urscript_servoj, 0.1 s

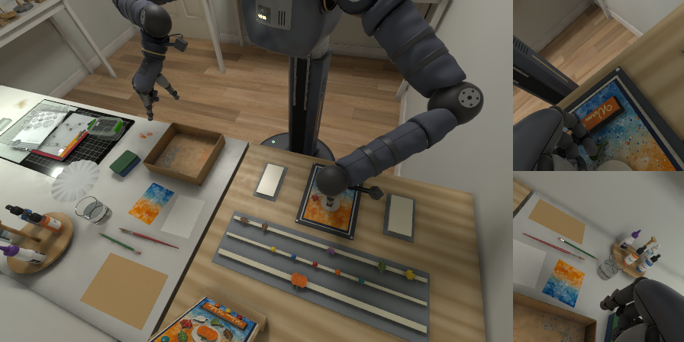R joints 78 53 -80 129 49 -86 75, 481 -166 242, 0 0 -100, 100 0 0, 65, tips 15 -8 124, 15 99 126, 6 44 74, -10 40 66, -21 39 59. L joints 28 61 -51 98 82 -96 -134, 349 361 15, 13 4 -99, 95 28 13, 15, tips 17 -26 106, 17 -68 108, 6 -43 74, -10 -40 65, -21 -39 59. Torso joints 717. Base. Camera 726 445 705, -39 -41 -83, -60 79 -11
servoj([1.3579, 0.9226, -1.3905, 2.2591, 0.8561, -1.4927, 1.3146]) # right
rq_move(84) # right
set_thumb([0.015, -0.008, 0.124]) # right
set_index([0.015, 0.099, 0.126]) # right
set_middle([0.006, 0.044, 0.074]) # right
set_ring([-0.010, 0.040, 0.066]) # right
set_little([-0.021, 0.039, 0.059]) # right
servoj([0.4826, 1.0673, -0.8863, 1.7170, 1.4375, -1.6821, -2.3455]) # left
rq_move(215) # left
set_thumb([0.017, -0.026, 0.106]) # left
set_index([0.017, -0.068, 0.108]) # left
set_middle([0.006, -0.043, 0.074]) # left
set_ring([-0.010, -0.040, 0.065]) # left
set_little([-0.021, -0.039, 0.059]) # left
set_torso([0.717])
set_base([0.000, 0.000, 0.0000])

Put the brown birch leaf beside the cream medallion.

servoj([1.3579, 0.9226, -1.3905, 2.2580, 0.8562, -1.4920, 1.3138]) # right
rq_move(83) # right
set_index([0.015, 0.103, 0.124]) # right
set_ring([-0.010, 0.040, 0.065]) # right
servoj([0.5001, 1.0576, -0.8662, 1.7041, 1.4716, -1.6961, -2.2957]) # left
rq_move(214) # left
set_thumb([0.016, -0.026, 0.107]) # left
set_index([0.017, -0.068, 0.107]) # left
set_middle([0.006, -0.044, 0.073]) # left
set_ring([-0.010, -0.039, 0.065]) # left
set_little([-0.021, -0.039, 0.060]) # left
